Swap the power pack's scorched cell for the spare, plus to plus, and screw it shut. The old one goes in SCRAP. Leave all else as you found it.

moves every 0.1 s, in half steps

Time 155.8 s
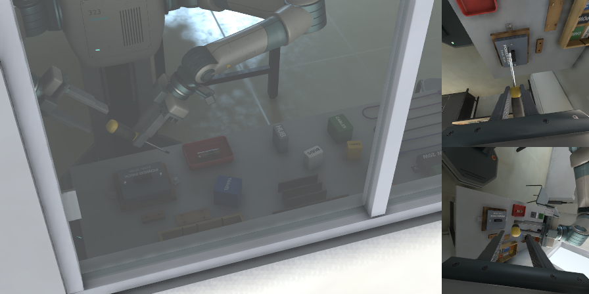C545 R422796567568571520568429520060e303779583 L441819573436575481529500404027e551766638

hold
hold
L503498504
hold
hold
L503498504
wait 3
R507504505
R513510506
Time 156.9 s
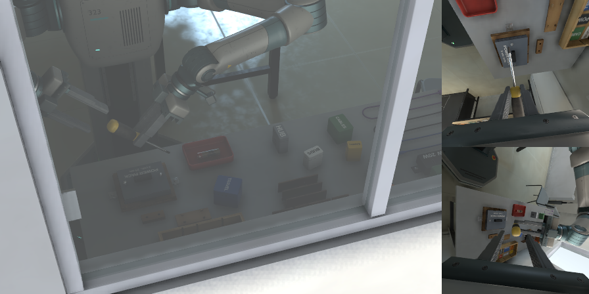C545 R422796567568571520568429520060e303779583 L442819573436575481529500404027e551766639

R528524510
R539536515
R549546517
R553552518e530516481
R556552520500498500500
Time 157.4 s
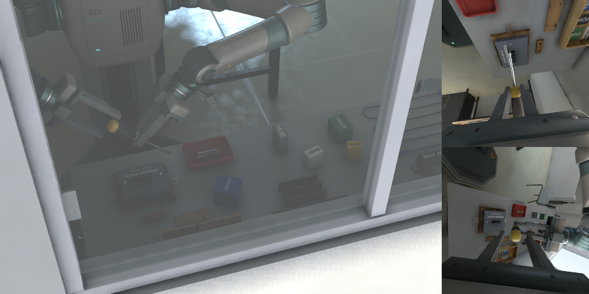C545 R430804569568571520568429520060e307782581 L442819573436575481529500404027e551766639

R553550518
R547544517 L500498502
R539536515500500500500
R526526510
R517516508
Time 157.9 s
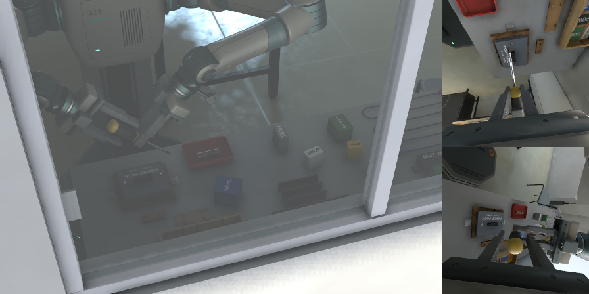C545 R439813572567571521568430520060e313785577 L442820573436575481529500404027e551767639

hold
R505502503500500500460
R502500502500500500460
R500498502500500500460
R500498502500500500469
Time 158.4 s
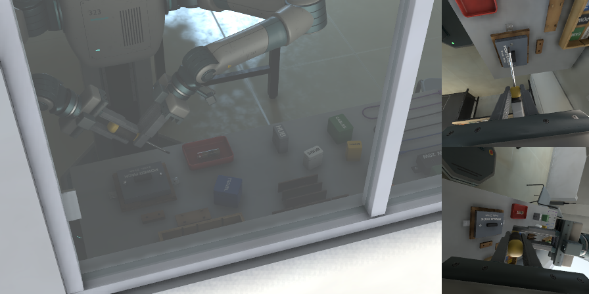C545 R440814572567571521568429520029e314786577 L442820573436575481529500404027e551767639

hold
hold
L500498502500500500540
L500498502500500500540
L501498504500500500530
hold
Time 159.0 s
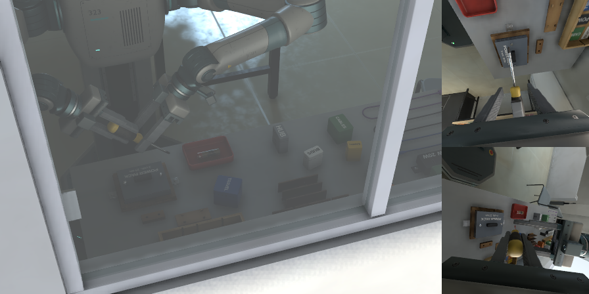C545 R440814572567571521568430520029e314786577 L442819573436575481529500404070e551766638

hold
L505492503
L513486506
R498498502503506506500 L528478510e515494518
R498498500508512513500 L543474516e527494532
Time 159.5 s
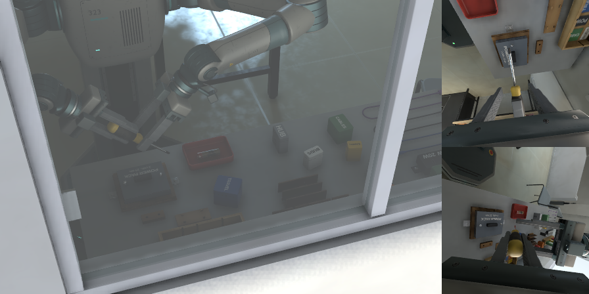C545 R440815572567571521569430519029e314785577 L443818573436575481529500404071e552766640

R494496501516526524500 L562484521
R492498499523538535500 L577502525
R489496496527550543500 L589526527
R489498494527558549500e551418492 L597546530e556548564
R487496494526564551500 L600560532e555548569
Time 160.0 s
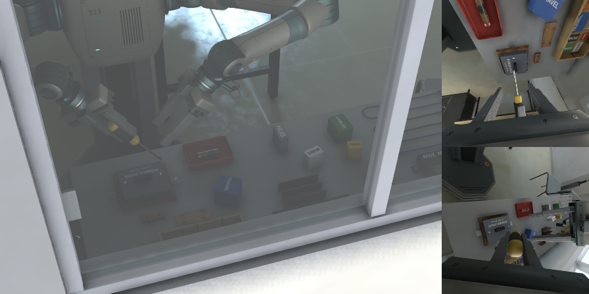C545 R438814571553583517585448489029e320774575 L459820578436575481529500404071e562770651

R485494494522566551500 L595562530
R483494494518568550500 L581554526
R483494494515570546500 L566544523
R483494492511572545500 L547532517
R483492494506574544500 L532522511
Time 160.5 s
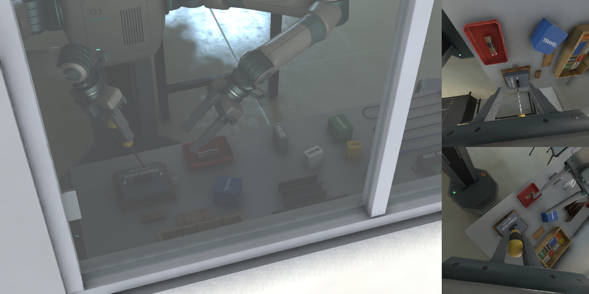C545 R435814570528596509580482442029e333757576 L475831583436574481529500404071e570779663

R483494494502570542500e570430512
R483496494498566539500
R485504494496556531500
R487510496495546523500 L498498502
R491518497496530515500
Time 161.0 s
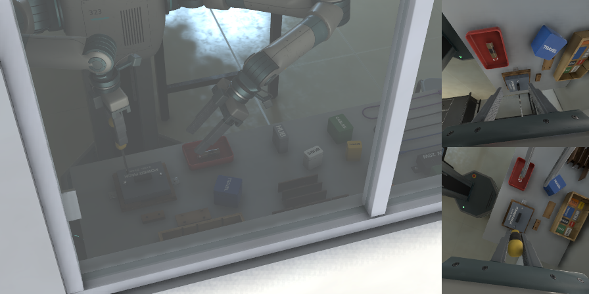C545 R433814568504600502549499413029e345746578 L478832584436575481529500404071e571780665

R494520499498518510500
R496516501
R496512503498504502500
hold
hold
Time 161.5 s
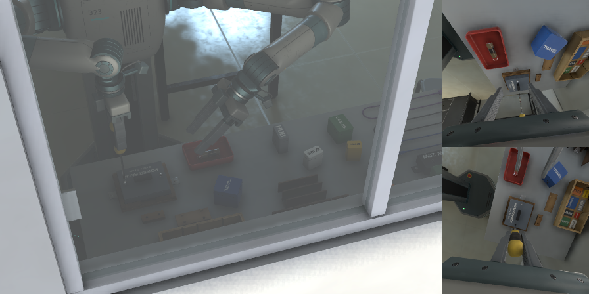C545 R432818568500600500541500409029e348745578 L478832584436575481529500404071e571780665

hold
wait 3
R496500501 L496498501
R494500499
hold
R496498501
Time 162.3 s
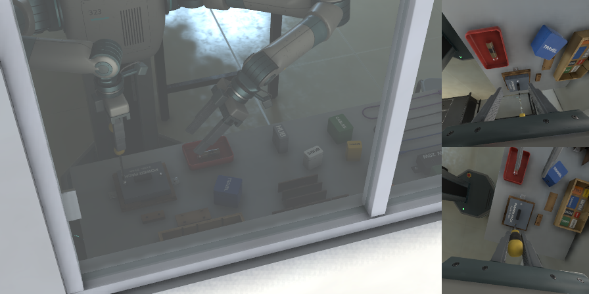C545 R432818568500600500541500409029e347745578 L477832583436575481529500404071e571780665

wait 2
R498500502
R500504502500500498500
R500508502
R498510500
R498510500
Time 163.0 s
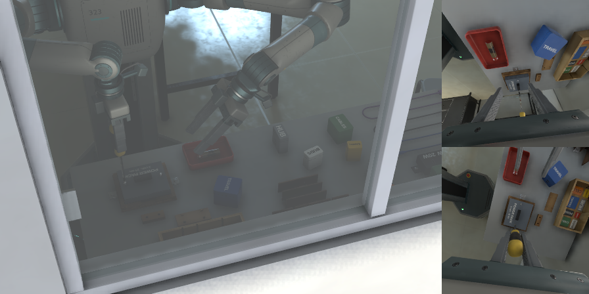C545 R432820568500600500541500409029e347746577 L477832583436575481529500404071e571780665

R496512503
hold
R498504502
hold
hold
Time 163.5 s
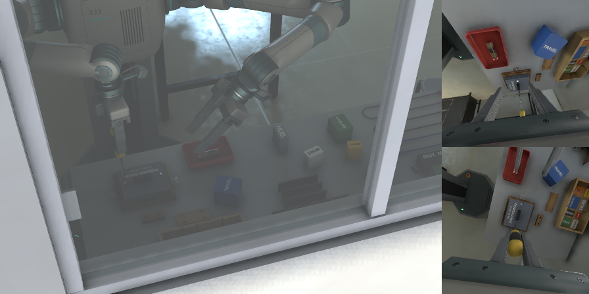C545 R432821568501600500541500409029e347747577 L477832584436575481529500404071e571780665

R498502502500548500500e507484505 L498498500
R498502502500598500500
R498502502500636500500
R498502502500648500500e515460520
R498502502500652500500
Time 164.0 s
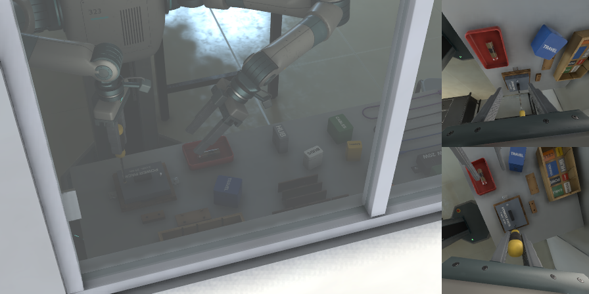C545 R432821568500600500470500405029e348742579 L477832583436575481529500404071e571780665

R498502502500654500500
R498502502500654500500e520454525
R496502503500654500500
R496502503500654500500
R496502503500654500500
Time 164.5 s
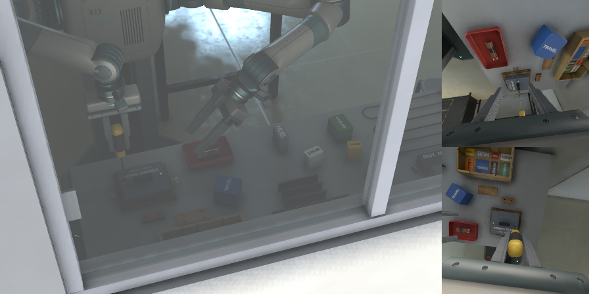C545 R432821568500600500401500483029e351732585 L477832583436575481529500404071e571780665

R496502503500654500500e533450533
R498502502500654502500
R496502503500654502500
R496500503500644502500
R496494503500596500500e519476519
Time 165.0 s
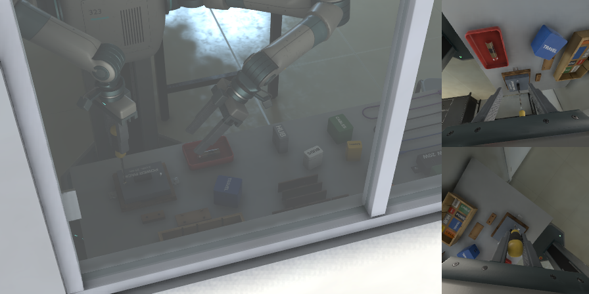C545 R432821568500600500437499578029e357721593 L477832583436575481529500404071e571780665

R496486503500534500500e497504494
R496486501500460500500e480532473
R496488501500404500500e472548462
R496494501500370500500e473556457
R498496500500356500500
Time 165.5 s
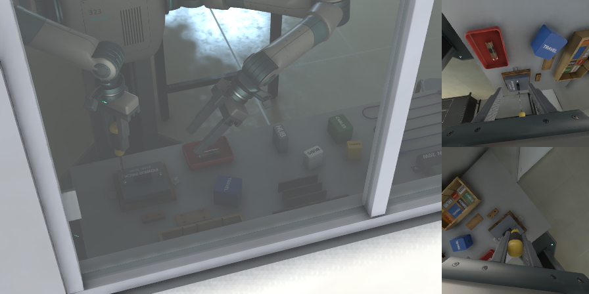C545 R432819568499600500415499553029e354725589 L477832583436575481529500404071e571780665

R500498500500352500500
R498498500500350500500e483554464
R498498500502350500500
R498498502502350500500
R498498502502352500500e488550473
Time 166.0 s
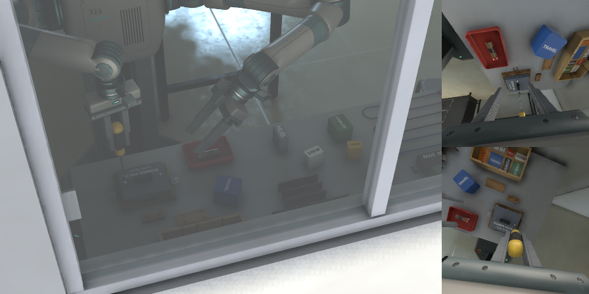C545 R432819568499600500418499443029e350736582 L477832583436575481529500404071e571780665

R498498502500352498500
R498498502500352498500
R498498502500350498500e493546477
R498498502500350500500
R498498502500350500500
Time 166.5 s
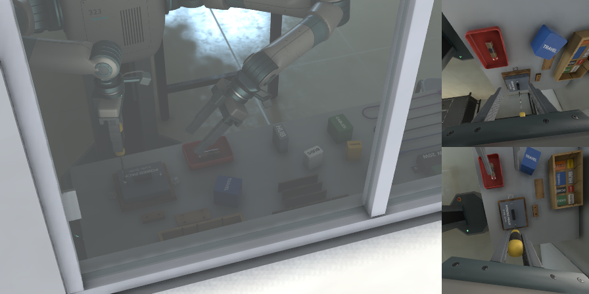C545 R432819568500600499510499401029e347745578 L477832583436575481529500404071e571780665

R498500502500350500500e499546480
R496500503500350500500
R496498503500350500500e502536486
R496498503500350500500
R498498502500350500500
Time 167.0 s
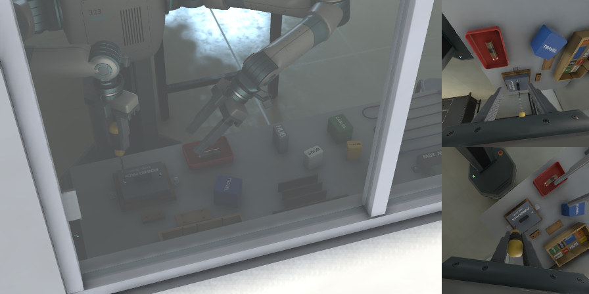C545 R432819568501600500592499462029e346753574 L477832583436575481529500404071e571780665

R498498502500350500500e506536487
R498498502500352500500
R498498502500358500500
R498500502500398500500e505518493
R498502502
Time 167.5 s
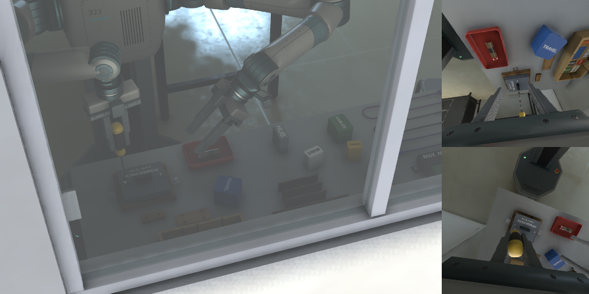C545 R432819568500600501586499551029e347760572 L477832583436575481529500404071e571780665

R498508502498478500500e500494502
R496510503
R496508503
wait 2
R498500502
hold
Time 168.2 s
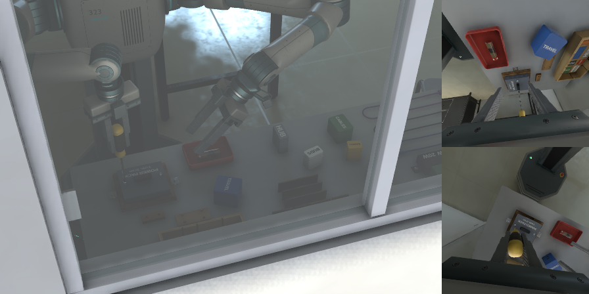C545 R432821568500600500583500556029e347759572 L477832583436575481529500404071e571780665

R498500502500526500500
R498502502500572500500
R498502502500616498500e499480506
R498502502500640498500
R498502502500650498500e501470510
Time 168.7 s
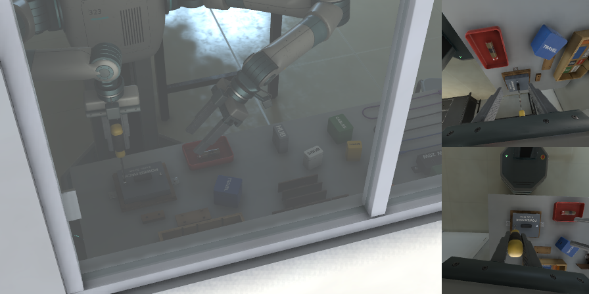C545 R432821568500600500600500507029e347756573 L477832583436575481529500404071e571780665

R498502502500652500500
R498502502500652500500e506464513
R498502502500654500500
R498502500500654500500e508462515
R498502500500654500500
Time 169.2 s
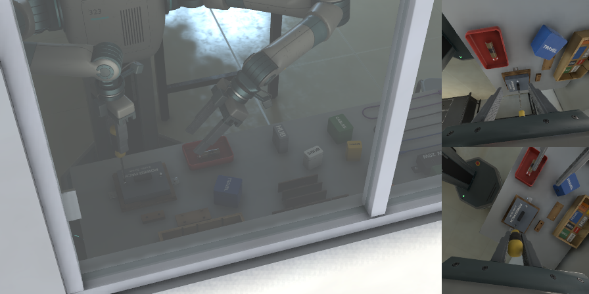C545 R432821568500600499553499415029e347748576 L477832583436575481529500404071e571780665

R498502500500652500500e511462517
R498502500500652500500
R498502500500652500500e513458520
R498502500500654500500
R496502501500654500500
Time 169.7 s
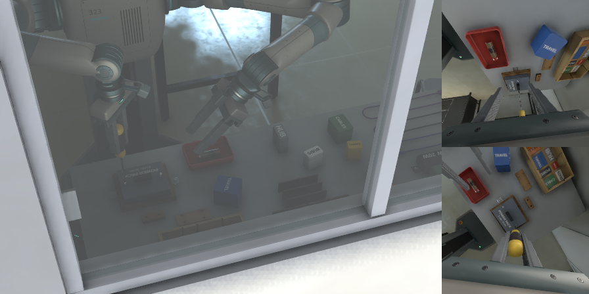C545 R432821568499600500449500414029e349739580 L477832583436575481529500404071e571780665

R496502501500654500500e518456524
R496502501500652500500
R496502503500652500500
R496502503500652502500e527450532
R496502503500654502500
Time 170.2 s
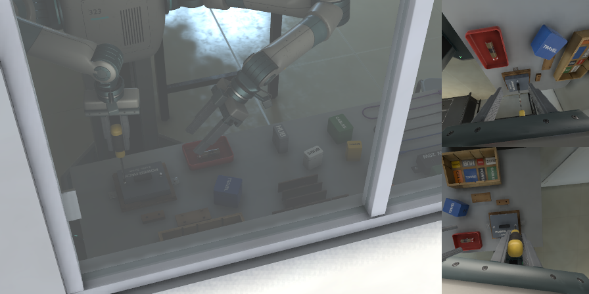C545 R432821568500600500400500505029e352730586 L477832583436575481529500404071e571780665

R496502503500654502500
R496502503500654502500
R496498503500622502500
R496490503500566500500e507492507
R496486503500494500500e487520482
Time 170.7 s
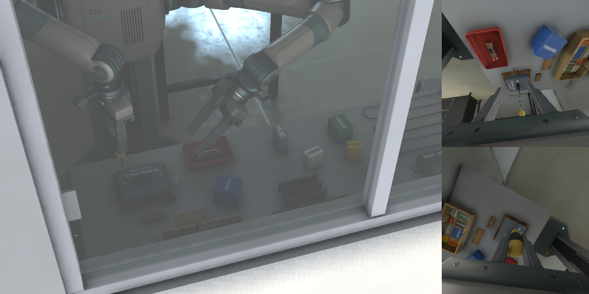C545 R432821568500600501445499583029e357720593 L478832583436575481529500404071e571780665

R498486500500426500500e475544465
R496492501500382500500e476554459
R498496500500360500500e478556459
R498496500500354500500
R498498502500352500500
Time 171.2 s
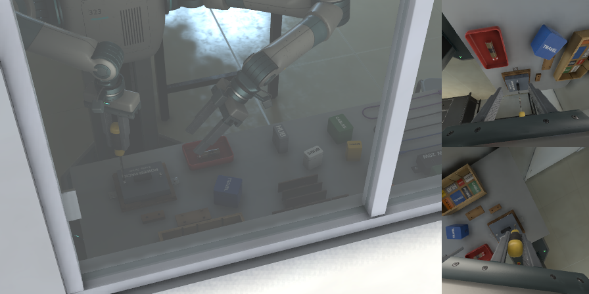C545 R432820568499600501406499534029e352730586 L477832583436575481529500404071e571780665

R498498502500352500500
R498498502502350500500e489552469
R498498500502350500500
R498498500500350500500
R498498502500352498500e493546477
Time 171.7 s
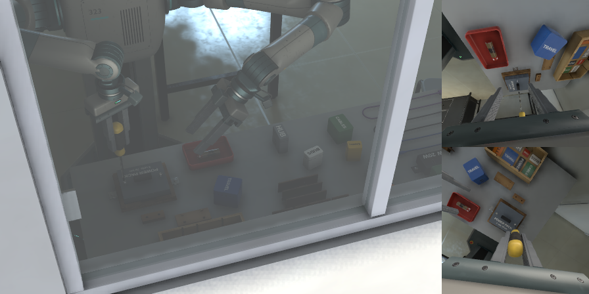C545 R432819568499600500432499427029e349740580 L477832583436575481529500404071e571780665

R498498502500352498500
R498498502500352500500
R498500502500350500500e497544480
R498500502500350500500
R498500502500350500500
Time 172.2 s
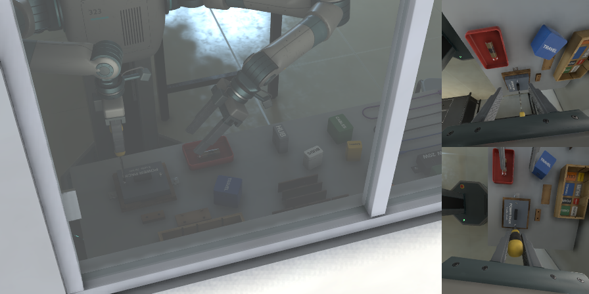C545 R432820568500600499531499405029e347749576 L477832583436575481529500404071e571780665

R496498503500354500500e500538486
R496498503500360500500
R496498503500364500500e501522492
R498498502500360500500
R498498502500356500500e503522491
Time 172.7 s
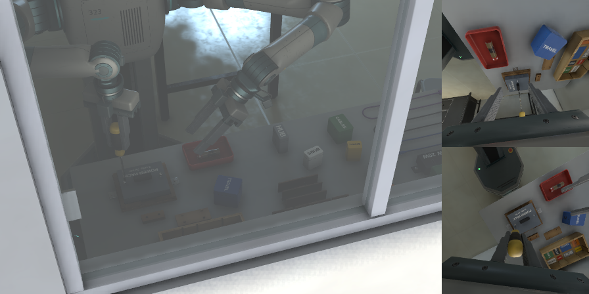C545 R432819568501600499597499476029e346755574 L477832583436575481529500404071e571780665

R498498502500352500500
R498498500500366500500
R496500503500406500500
R496504503
R497508505
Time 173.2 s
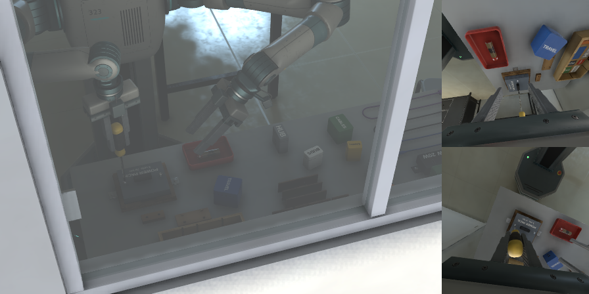C545 R432820568501600500584499554029e346760572 L477832583436575481529500404071e571780665

R496510503
R498508502
hold
hold
R498502502500546500500e501488504
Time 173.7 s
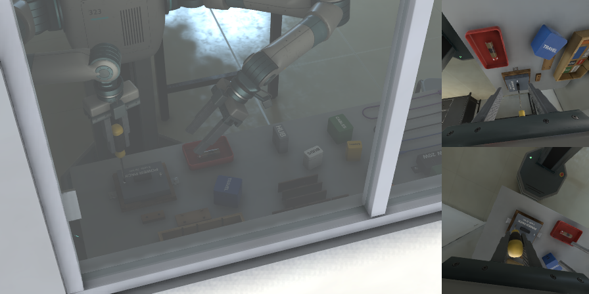C545 R432821568500600500583500556029e347761572 L477832583436575481529500404071e571780665

R499502504500592500500
R499502504500630500500
R499502504500646500500e503470510
R498502502500652500500
R498502502500654500500
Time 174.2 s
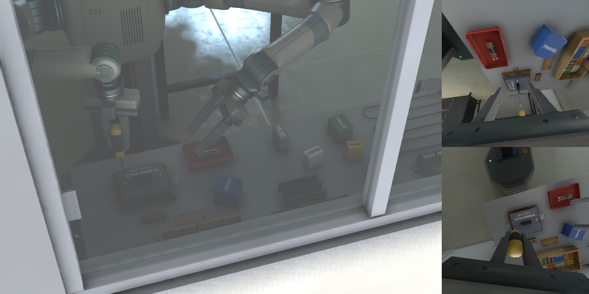C545 R432821568500600499599500488029e347755574 L477832583436575481529500404071e571780665

R498502502500654500500e508466511
R498502500500654500500
R498502500500654500500e508462515
R498502500500654500500
R498502500500654500500
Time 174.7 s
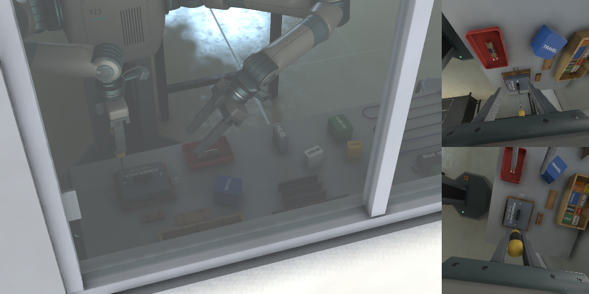C545 R432821568499600499536500407029e348747577 L477832583436575481529500404071e571780665

R498502500500654500500e513460518
R498502500500654500500
R498502500500654500500
R496502501500654500500e515456522
R496502501500654500500
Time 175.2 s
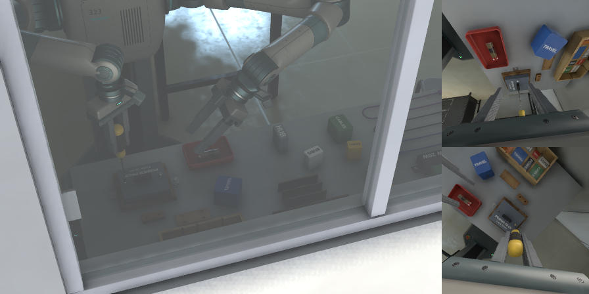C545 R432821568499600500434500425029e349739581 L477832583436575481529500404071e571780665

R496502501500654500500
R496502503500654502500
R496502503500654502500e525452531
R496502503500652502500
R496502503500652502500
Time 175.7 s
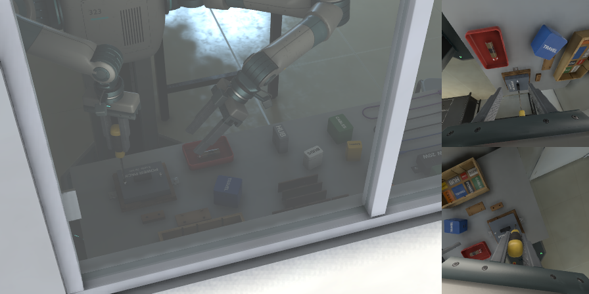C545 R432821568500600501406500535029e352728587 L477832583436575481529500404071e571780665

R496500503500646502500
R496494503500602500500
R496488503500540500500e500502498
R498486502500466500500e484530476
R498488502502406500500
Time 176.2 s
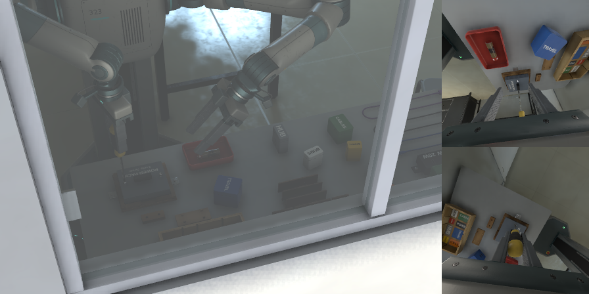C545 R432820568500600501440500580029e354724591 L478832583436575481529500404071e571780665

R498494500502372500500
R498496500500356500500
R498496500500352500500
R498498502500352498500e489550469
R498498502500352498500
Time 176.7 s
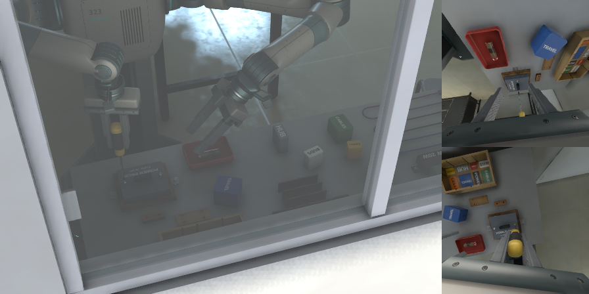C545 R432820568499600501400499495029e350735583 L477832583436575481529500404071e571780665

R498498500500352498500
R498498502500350500500
R498498502500350500500e496546476
R498498502500350500500
R498498502500350500500
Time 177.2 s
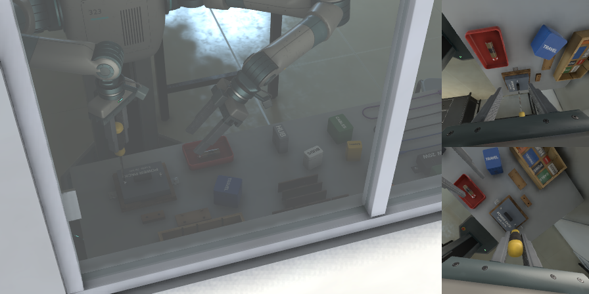C545 R432820568499600500456499410029e348744578 L477832583436575481529500404071e571780665

R498498502500350500500e497540482
R498500500500350500500
R498500502500350500500
R496498503500352500500e498540484
R496498503500356500500e499526490
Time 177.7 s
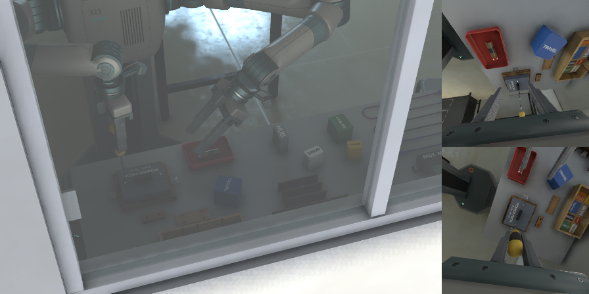C545 R432820568499600499558499419029e347752575 L477832583436575481529500404071e571780665

R498498502500362500500e499516494
R498498502500364500500
R498498502500360500500
R496498501500354500500e500536488
R498498500500352500500
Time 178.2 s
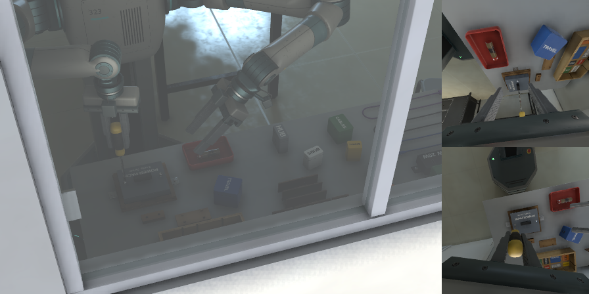C545 R432820568501600499600499505029e346757573 L477832583436575481529500404071e571780665

R496498503500380500500
R497502505500426500500
R497506505
R496510503
R498510502
